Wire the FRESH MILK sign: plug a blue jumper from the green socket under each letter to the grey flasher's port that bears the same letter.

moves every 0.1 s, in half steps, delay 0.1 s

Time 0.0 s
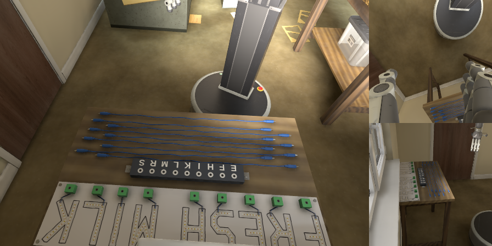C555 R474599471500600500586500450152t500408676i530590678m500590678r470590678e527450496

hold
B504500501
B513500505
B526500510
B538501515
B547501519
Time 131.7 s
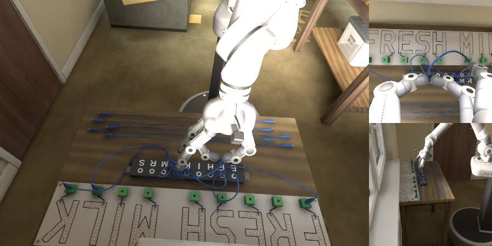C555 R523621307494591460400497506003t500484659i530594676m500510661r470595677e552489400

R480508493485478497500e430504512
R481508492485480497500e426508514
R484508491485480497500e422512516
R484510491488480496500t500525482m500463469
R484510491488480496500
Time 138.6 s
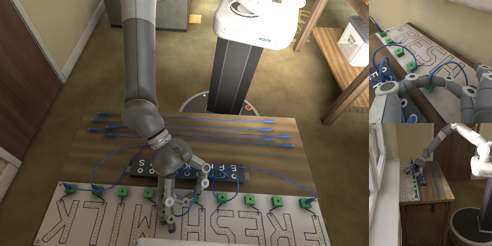C555 R512648293553559440425501434000t500487656i530602673m500511658r470604672e485536402

hold
Rr500497501
Ri500499500m500467475r500497501
R498510503t500514491i500507496m500476484r500504498
R498504503t500500498i500519488m500495496r500517490
R499502502t500490501i500523485m500509501
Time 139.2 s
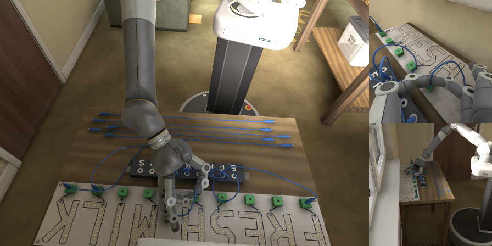C555 R512648293553560440425501434001t500487656i530600674m500511658r470600674e485535402

R499500502t500489501i500521485m500512501r500516489
R498496503t500489502m500513502r500514489
R495492507t500494501m500507501
R491486513t500498501m500501501
R485476518i500501499
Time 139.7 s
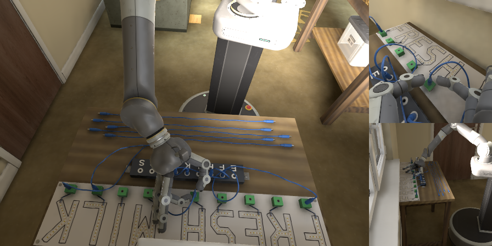C555 R511647295553560440425501434025t500475658i530624658m500523660r470623658e485533404

R478462524t500501500
R477452526
R481452521
R490454515
R511452515503506500500
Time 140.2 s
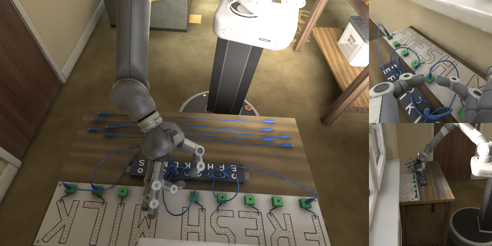C555 R505636301553560440424501435023t500476658i530624657m500522660r470624657e487523410

R536446518508514499500
R562452527518530495500
R581462535527542492500
R589474541536544491500
R587482539540542489500
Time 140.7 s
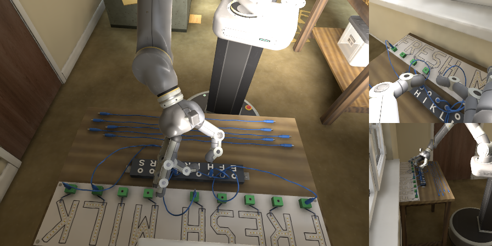C555 R520624308540568438410514458022t500476658i530625657m500522660r470624657e506500415

R576488531537536489500
R563492525534530490500
R555494522534526490500
R553496518533522491500
R552498517533522491500
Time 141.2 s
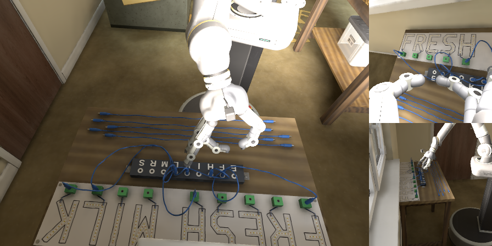C555 R539621316530583453405532497022t500476658i530625657m500522660r470624657e533488411

R551500518536522491500
R554502521540524489500
R557504523544526489500
R562506524547526489500
R563510525550528488500
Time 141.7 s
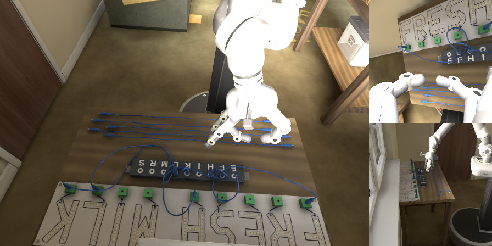C555 R554621323531593478413537532022t500476658i530625657m500522660r470624657e549487404

R562514524552530488500
R560516523552532488500
R557518523550534488500
R555520522547536489500
R551524521544540489500
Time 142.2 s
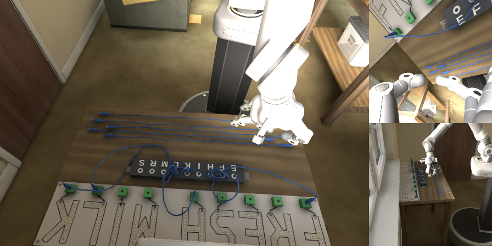C555 R571625330540591511434520572022t500476658i530625657m500522660r470624657e555494391

R548528522541544490500
R547530521537546489500
R542534520533548491500
R539542520526552494500
R535548520519554494500
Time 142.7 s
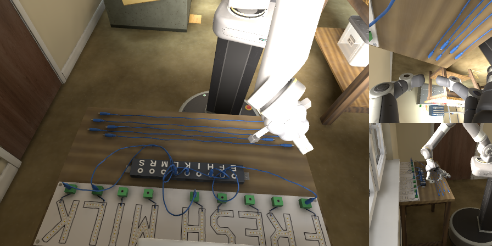C555 R584633336554581522469495595022t500476658i530625657m500522660r470624657e557501383

R526560518512548494500
R518572513505536496500
R510568507501520498500
R503556502
R500532503
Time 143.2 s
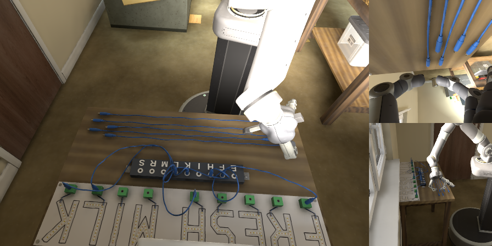C555 R591649339564577508506485599022t500476658i530625657m500522660r470624657e556508377

R500510500
hold
hold
hold
hold
R497510500t500504500m500495500
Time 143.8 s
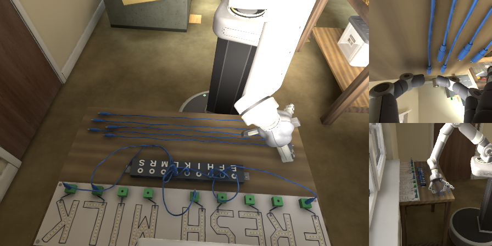C555 R591654339564577507506485599022t500476658i530625657m500522660r470624657e556511374

R494520501
R497520500t500504500m500495499
R500516500t500504500m500495499
R500510500m500495500
R500506500t500503500m500495500
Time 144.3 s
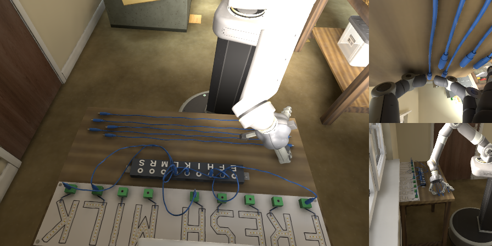C555 R590658339564577508506485599013t500480658i530625657m500516660r470624657e555514372

R500504500t500504500m500495500
R499506502m500495500
Rt500504500m500495500
Rt500499500m500499499
R500502503t500507496i500496503m500486491r500497503
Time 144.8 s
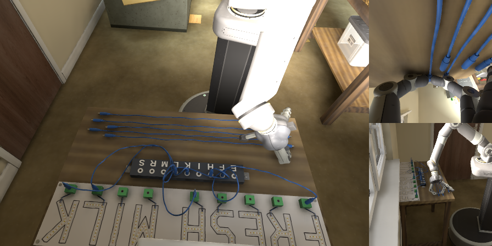C555 R590658339564577507506486599003t500484658i530625657m500511661r470624657e555514371

R500498503t500515490i500493506m500474480r500493506
R500490503t500522485i500493506m500466472
R500478500t500521485i500492506m500468474r500492506
R500470500t500520487i500492506m500471479r500492506
R500466500t500517489i500492506m500476483r500492506
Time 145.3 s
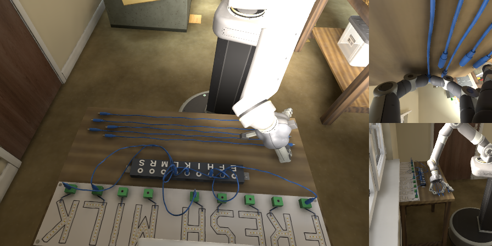C555 R590655339564577507506486599003t500483659i530616664m500510660r470616664e556511374

R500468500t500514491i500492505m500480487r500492505
R500474500t500512492i500492505m500482489r500492505
R500484500i500492505r500492505
Ri500492505r500492505
Ri500492504r500492504
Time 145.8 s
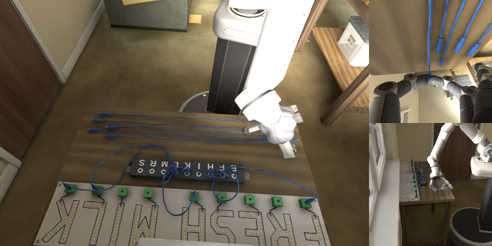C555 R590649339564577507506486599003t500484659i530605671m500510660r470606671e556507377

hold
R498496499
R494476488499500504500i500496501r500496501
R483452476500498510500
R460436467499496522500
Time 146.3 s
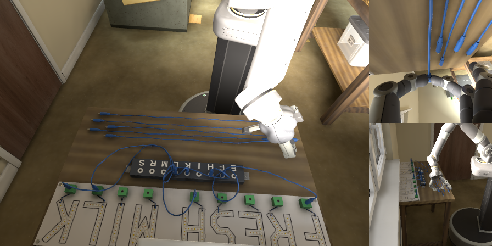C555 R589645337562578507506486599003t500484658i530595676m500510661r470596676e558504380

R433432460499496536500t500513491m500480487
R411438459498494545500t500516490i500501500m500477484
R398450460497494549500t500518488m500474481
R393466461498494552500t500520486m500471478
R392476466498494555500t500522484m500468474
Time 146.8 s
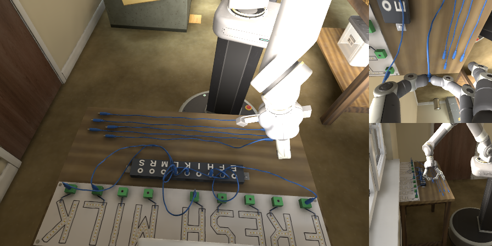C555 R566629327529595508506490599003t500484659i530595676m500510661r470594676e568495390

R395486468499496558500t500524482m500465471
R400494471499496558500
R406502473497496557500e559526483
R414508473497496557500e578542476
R421516476497498557500e606566467
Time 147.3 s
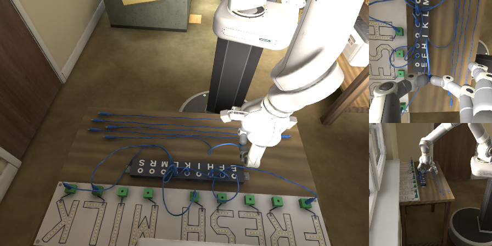C555 R537627319478597506507495600003t500484659i530595676m500510661r470594676e584501387

R431520476497498557500e622588466
R442522479498498552500e615602469
R449526482497498549500e603612472
R458528483498498545500e594620478
R470530486498500538500e588628486
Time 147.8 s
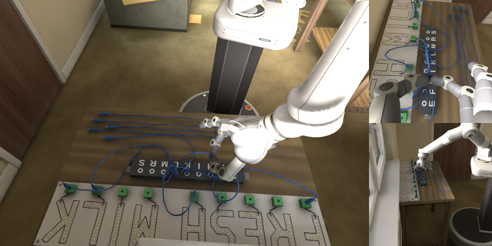C555 R519632313436577505507500600003t500484659i530595676m500510661r470594676e611528378

R478534489497500535500e581638493
R484536491498498528500t500523482i500499501m500466472e562624499
R490544493500498514500e532594496
R493540495t500521485i500497501m500470476r500498501
R496522499t500518487i500494502m500474481r500494503
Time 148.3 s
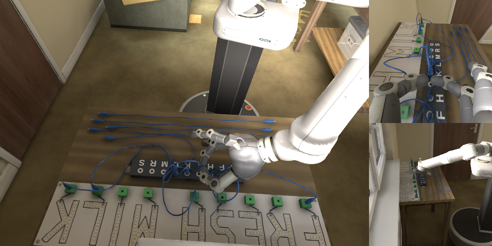C555 R515642311420560504506502600003t500484659i530595677m500510661r470594676e624555376

Rt500514490m500479486
Rt500512492i500498501m500482489r500497501
R500498500500500500500i500501500r500502499
R501502498i500503499m500482488r500504499
R501510498
